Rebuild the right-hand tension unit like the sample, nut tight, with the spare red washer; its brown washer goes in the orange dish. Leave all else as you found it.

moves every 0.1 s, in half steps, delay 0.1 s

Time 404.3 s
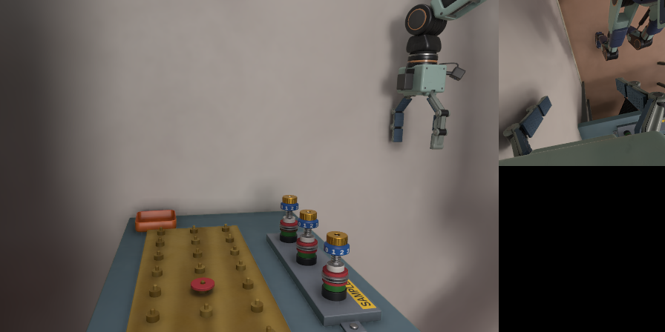C509 R598528469500600500518500402138e641428399

hold
B504501500
B516502500
B530503500
B544505500
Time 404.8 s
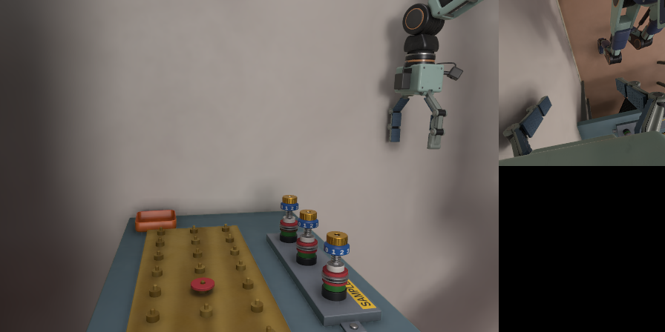C509 R594528467500600500518500402138e639428398

B553506500
B556507500
B555507500
B550506501
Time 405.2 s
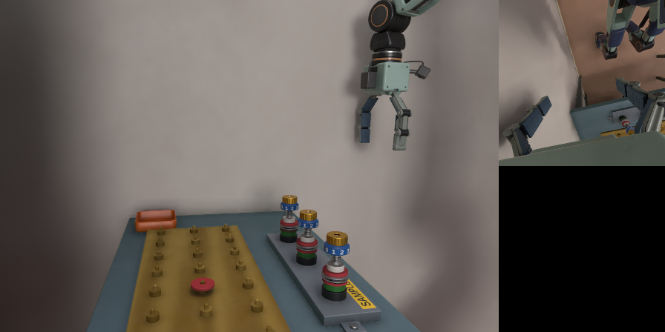C509 R571528460500600500518499402138e618428391

B540504501
B527503500
B512502500
hold
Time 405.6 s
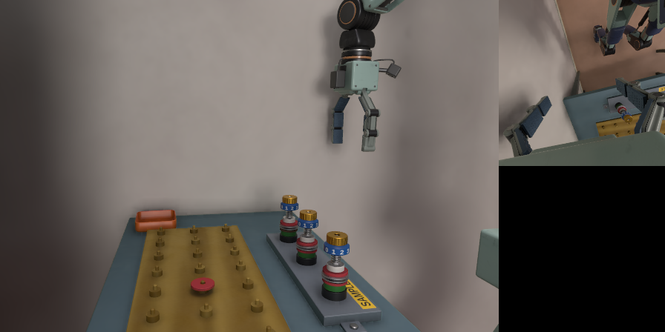C509 R556528456501600500518500402138e600428386

hold
hold
hold
hold
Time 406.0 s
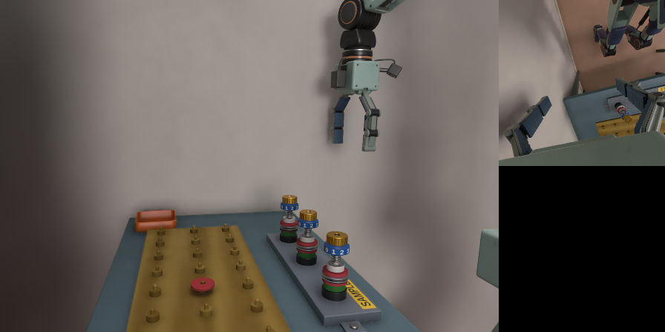C509 R557528456500600500518500402138e600428386

R487502486500500500460
R469504468500500500460
R449506449500500500460
R434508436500500500460
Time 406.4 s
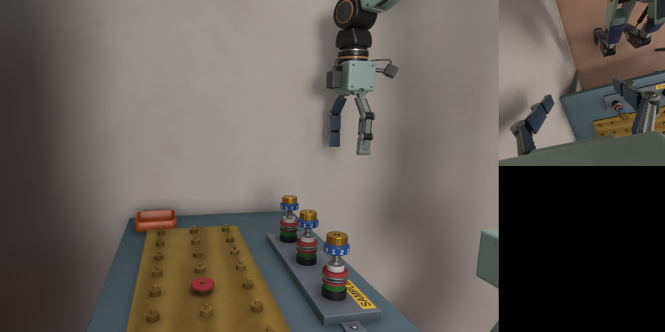C509 R552528451500600500518500402123e600428385

R429508430500500500460
R427508426500500500460
R426508425501500502467
R424510425
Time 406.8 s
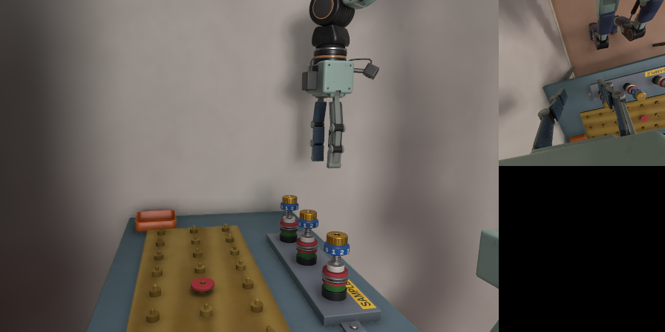C509 R536530435501600500518500402066e597427382

R429510430498502501500
R437508439
R454504455
R473502471
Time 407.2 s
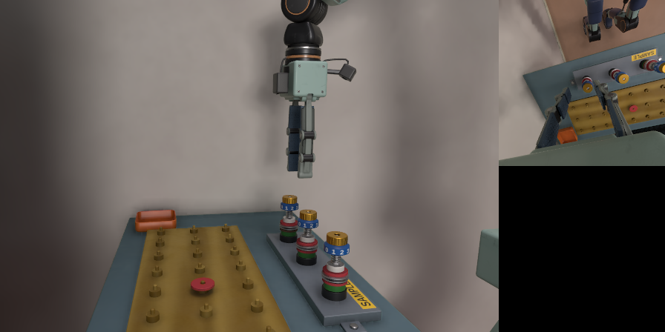C509 R521532421501600500517500401055e592428381

R488502488
R496500497
hold
hold
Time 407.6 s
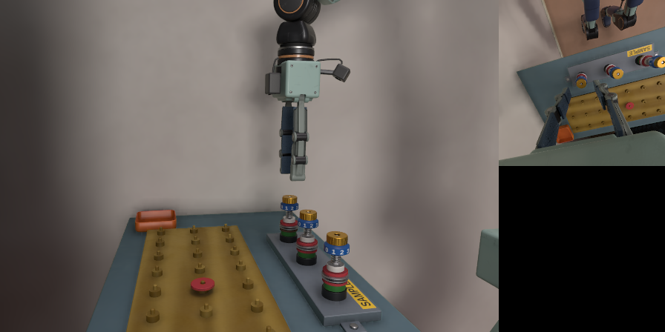C509 R519532418500600500517500401055e591429381

hold
hold
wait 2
R498516501500512500488
R498530501500524500500
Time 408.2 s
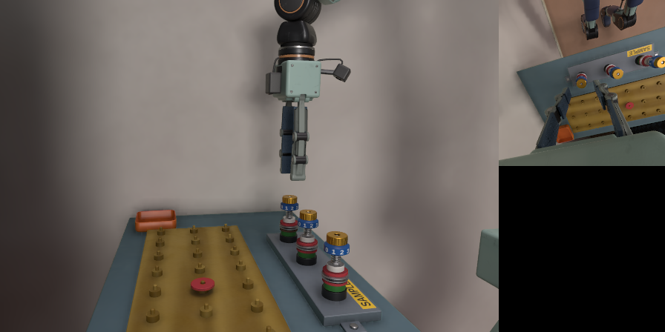C509 R519532418500600500516500401055e591429381

R499540503500532500500
R499544503500536500500
R498536501500534500500
R500524500500528500500
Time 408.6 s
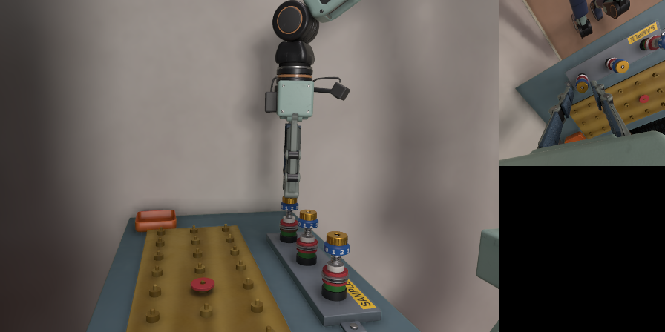C509 R519541419500600500491500400043e588430383

R500510500501516502500
hold
hold
R500500500500500500460
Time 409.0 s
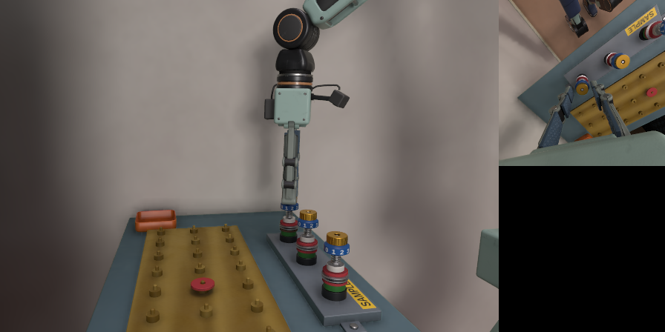C509 R519543419500600500481500402043e586430383

R500500500500500500460
R500500500500500500460
R500500500500500500467
hold
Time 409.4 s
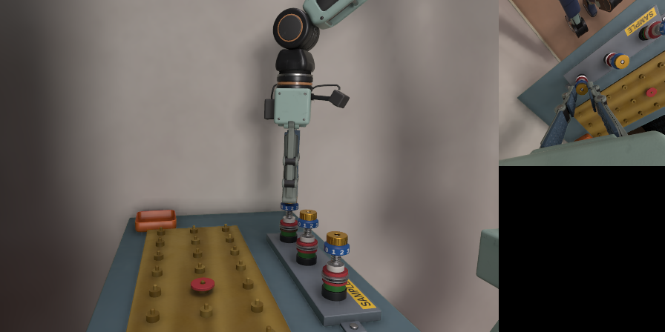C509 R518543418500600500481500402026e586430383

hold
hold
hold
R500500500500482500500
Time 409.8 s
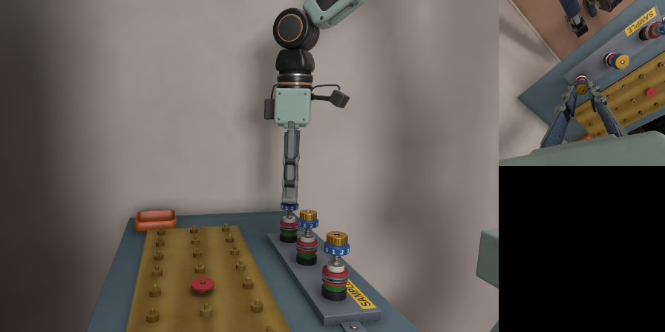C509 R518543418500600500481500402026e586430383

R500500500500460500500
R500500500500432500500
R500500500500410500500
R500500500502400499500
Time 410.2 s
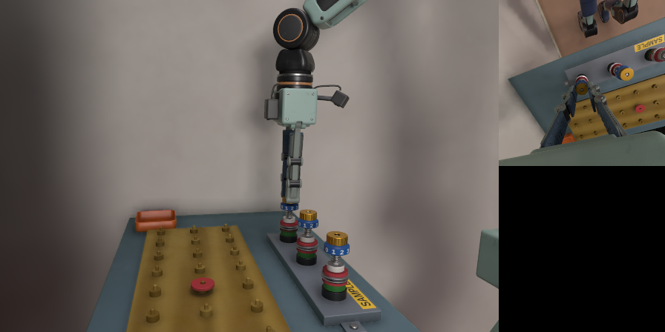C509 R518543419500600500519500402026e587430384

R500500500502400499500
R500500500502398499500e507502514
R500500500502396499500
R500500500500400500500
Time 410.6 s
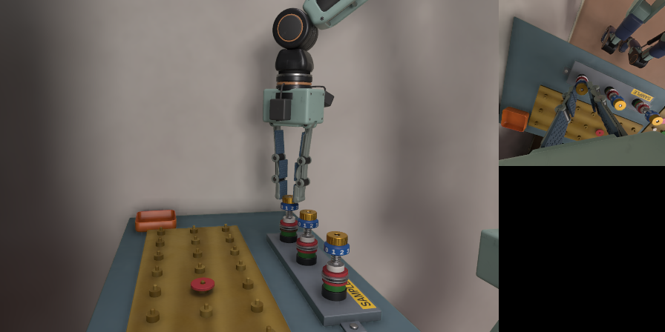C509 R518543419500600500582500443026e588430386

R500500500500398500500
R500500500500398500500
R500500500500398500500
R500500500500396500500
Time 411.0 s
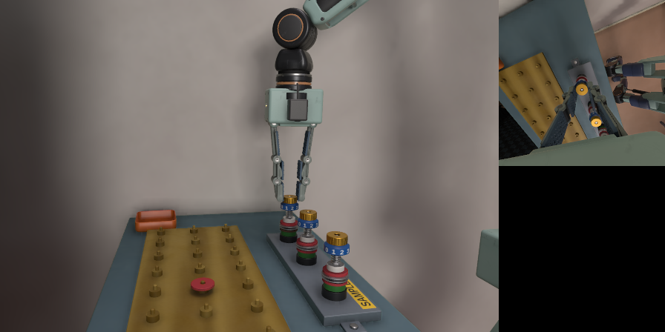C509 R518543419500600500599500517026e589431388

R502500499500402500500
R502500499500424500500
R502500499500450500500
R502500499500476500500
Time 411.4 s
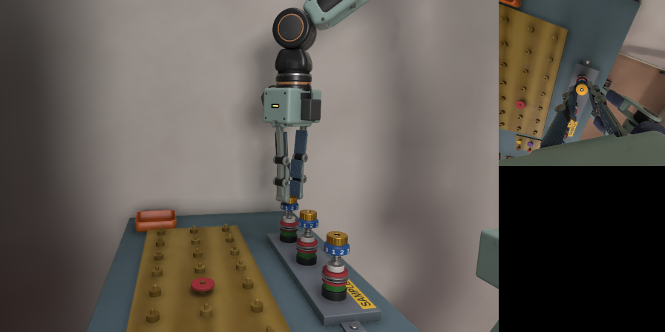C509 R518543419500600500569500573026e590431390

R502500499500492500500
hold
hold
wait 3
R502500499501518502510
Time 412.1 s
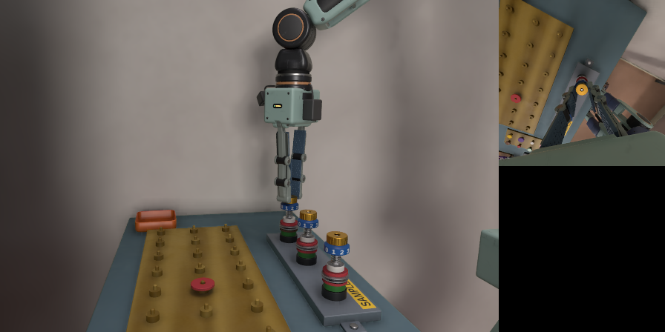C509 R518543419500600500563500578026e590431391

R502500499500540500500
R500500500500570500500
R499500503500594500500
R500500500500604500500
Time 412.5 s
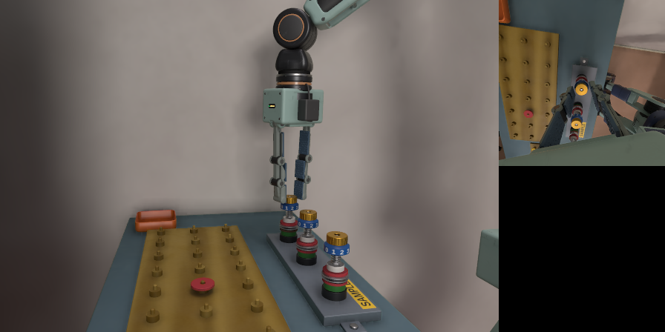C509 R518543419500600500588500547036e589431390

R500500500500606500500
R500500500500604500500
R500500500500604500500
R500500500501606502500
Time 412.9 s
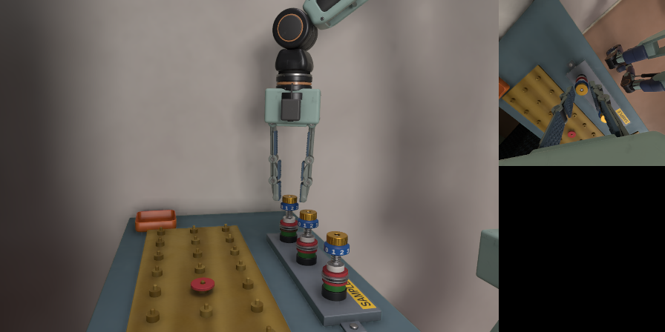C509 R519543419500600500595500469036e588431387

R500500500501606502500
R500500500498604501500
R498500501498606501500e497500499
R500500500500604500500
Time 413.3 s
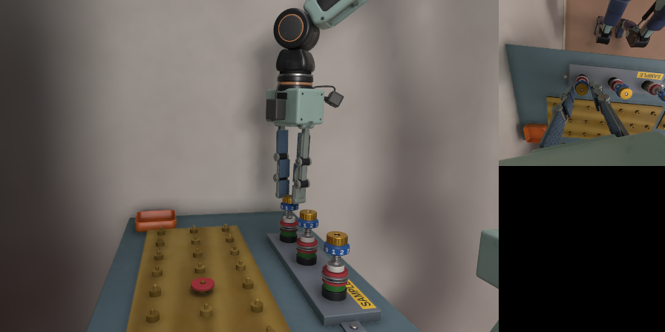C509 R519543419500600500543500410036e587430385

R500500500500606500500
R499500498500606500500
R500500500500608500500
R500500500498604501500
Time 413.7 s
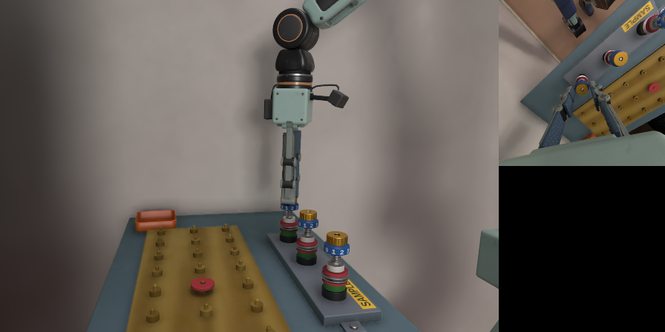C509 R519543419500600500464500407036e586430383

R500500500498604501500
R501500502500606500500
R500500500500606500500
R500500500500606500500
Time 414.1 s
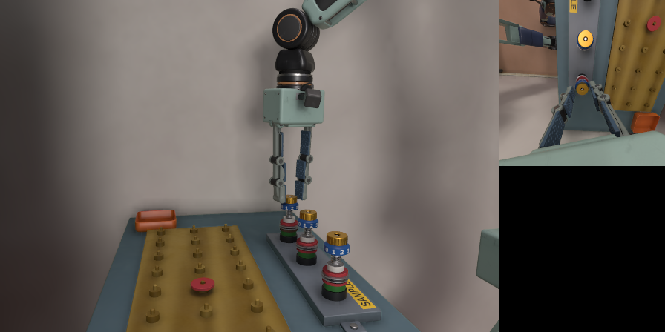C509 R519543419500600500408500461036e585430381

R500500500500606500500
R500500500500606500500
R500500500500604500500
R500500500500606500500
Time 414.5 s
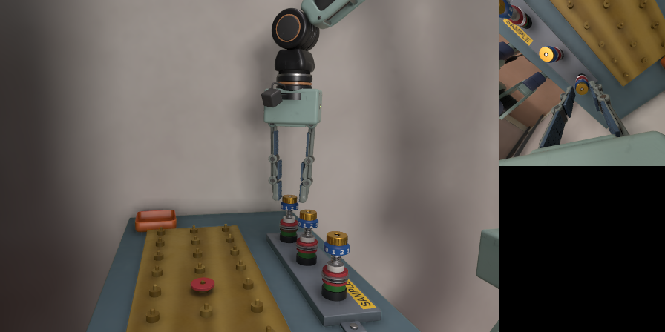C509 R519543419500600500408500540036e584430379

R500500500500604500500e499500498
R500500500501606502500
R500500500501606502500
R500500500498606501500
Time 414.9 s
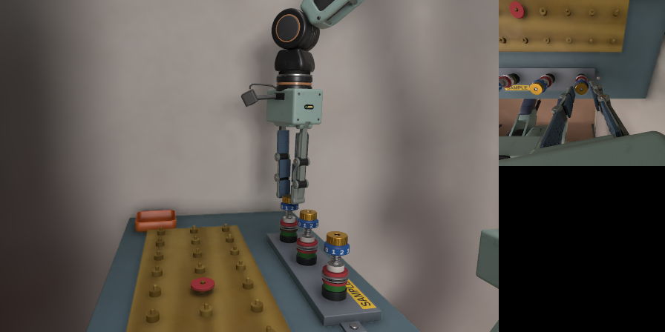C509 R519543419500600500466500594036e583430378

R500502500498600501500
R500500500500578500500
R500500500500552500485
R498500501500528500500
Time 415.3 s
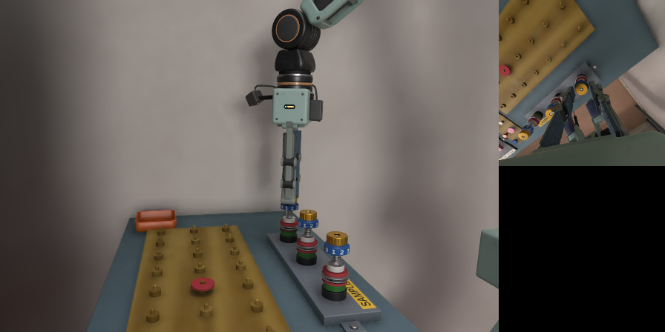C509 R519543419500600500531500595036e582430377

R500500500500512500500
hold
hold
R501500502500482500500
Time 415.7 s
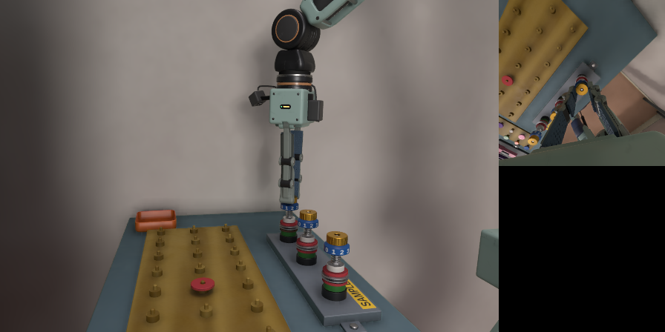C509 R518544418500600500540500592026e582430376

R501500502500460500500
R501500502502432499500
R501500502502408499500
R501500502502396499500
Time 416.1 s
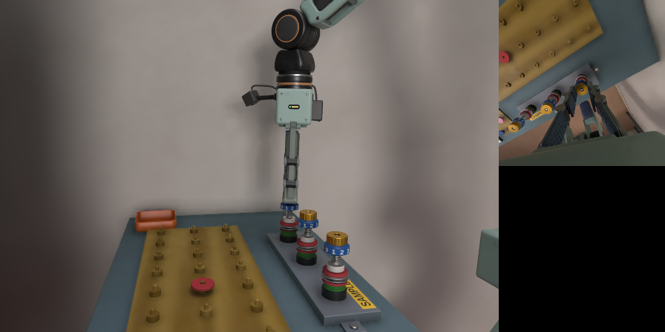C509 R518544418500600499502501600026e582430377

R501500502502392499500
R500500500502394499500
R500500500503394501500
R500500500501394502500
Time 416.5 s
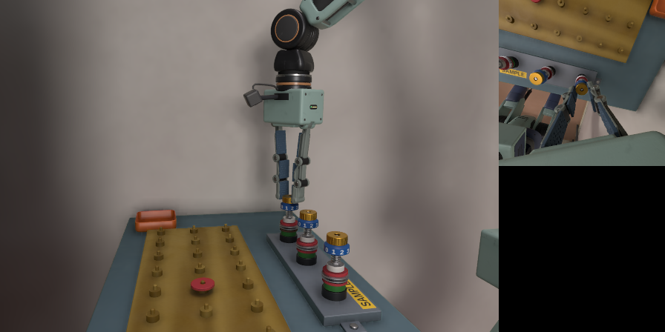C509 R518544419501600500429501570026e583430379

R501500502500392500500
R500500500500392500500
R500500500500394500500
R500500500502396499500e511500513
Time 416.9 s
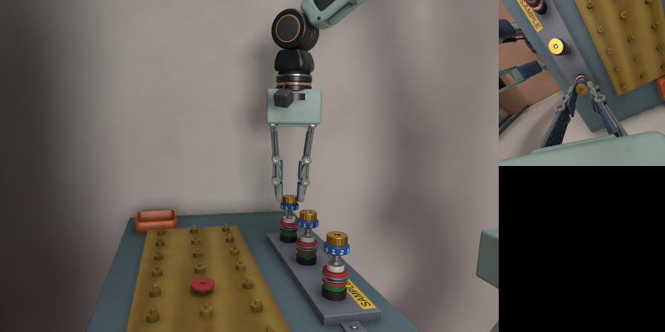C509 R518544419500600500400500495026e584430380

R500500500502394499500
R501500502500394500500
R501500502500394500500
R501500502500392500500
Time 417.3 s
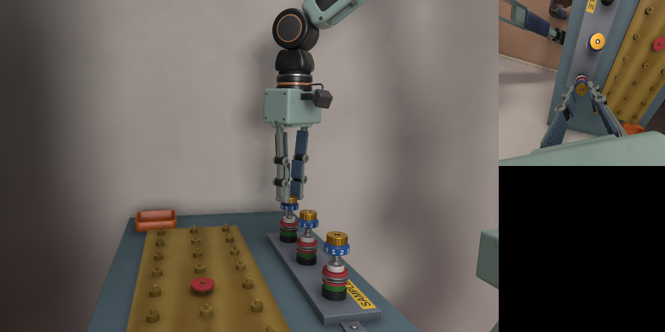C509 R518543419500600500426500432026e586430382

R500500500500394500500
R500500500502394499500
R501500502502394499500
R501500502502394499500
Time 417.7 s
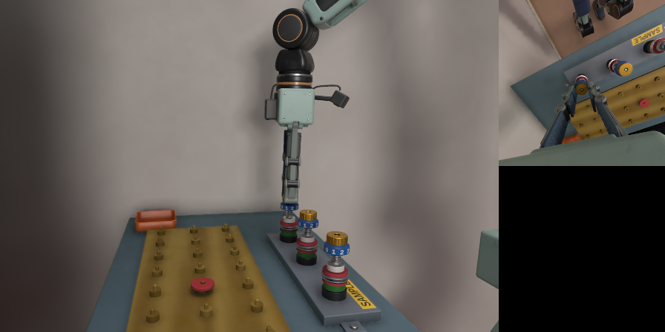C509 R518543418500600500509500400026e587430384

R501500502502394499500
R501500502502394499500
R501500502502394499500
R501500502503394501500
